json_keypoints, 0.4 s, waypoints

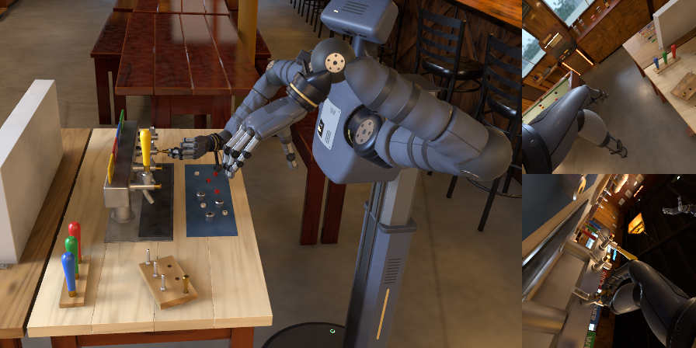R 512 -419 146, 100 -6 2, 6 98 17, 7, tips 15 35 124, 24 56 125, 6 58 125, -10 42 56, -22 42 51. L 403 440 528, 0 0 -100, -100 0 0, 96, tips 15 12 123, 21 -106 124, 4 -106 125, -13 -107 122, -28 -104 102. Base. Camera 609 1285 969, -21 -86 -47, -98 20 6
{"right": {"points": [392.2, -411.4, 143.4, 511.1, -432.2, 143.7, 512.7, -405.9, 148.4], "thumb": [15.2, 35.4, 124.1], "index": [23.9, 55.7, 125.3], "middle": [5.9, 58.5, 124.9], "ring": [-10.0, 42.5, 56.0], "little": [-22.1, 42.1, 50.9]}, "left": {"points": [403.2, 439.8, 648.3, 345.2, 439.8, 528.3, 461.2, 439.9, 528.3], "thumb": [15.0, 12.0, 123.1], "index": [21.1, -105.6, 124.2], "middle": [4.0, -106.2, 125.3], "ring": [-12.6, -106.9, 121.5], "little": [-28.1, -104.4, 102.2]}, "base": [0.0, 0.0, 0.000]}

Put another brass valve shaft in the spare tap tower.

{"right": {"points": [399.5, -411.7, 144.1, 518.6, -429.1, 145.1, 519.8, -409.4, 148.6], "thumb": [17.0, 49.3, 119.4], "index": [22.3, 48.9, 122.7], "middle": [5.7, 51.8, 122.0], "ring": [-10.5, 41.9, 56.7], "little": [-21.7, 42.1, 50.7]}, "left": {"points": [402.5, 440.0, 648.4, 344.6, 440.0, 528.4, 460.6, 440.0, 528.4]}}
